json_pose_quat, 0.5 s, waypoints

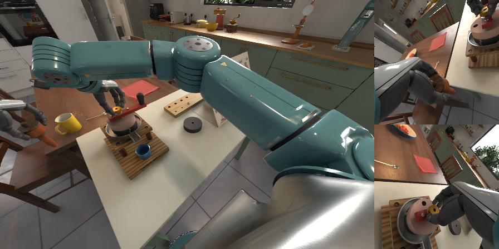R 617 -48 207, 0 1 -100, 74 -67 0, 30, tips 16 24 125, 21 68 126, 4 70 125. L 681 198 193, 0 0 -100, -82 57 0, 46, tips 16 -14 124, 21 -74 125, 4 -75 125. Base. Camera 162 -47 494, 57 -41 -71, -59 -81 0
{"right": {"position": [0.617, -0.048, 0.207], "rotation": [0.002, -0.913, -0.407, -0.003], "gripper": 0.030, "thumb": [0.016, 0.024, 0.125], "index": [0.021, 0.068, 0.126], "middle": [0.004, 0.070, 0.125]}, "left": {"position": [0.681, 0.198, 0.193], "rotation": [0.001, 0.464, -0.886, -0.001], "gripper": 0.046, "thumb": [0.016, -0.014, 0.124], "index": [0.021, -0.074, 0.125], "middle": [0.004, -0.075, 0.125]}, "base": [0.000, 0.000, 0.000]}

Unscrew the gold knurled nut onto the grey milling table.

{"right": {"position": [0.617, -0.049, 0.207], "rotation": [-0.001, -0.978, -0.210, -0.006], "gripper": 0.009, "thumb": [0.016, 0.038, 0.122], "index": [0.021, 0.059, 0.124], "middle": [0.004, 0.064, 0.124]}, "left": {"position": [0.681, 0.197, 0.194], "gripper": 0.031, "thumb": [0.017, -0.042, 0.118], "index": [0.020, -0.057, 0.121], "middle": [0.005, -0.065, 0.122]}}
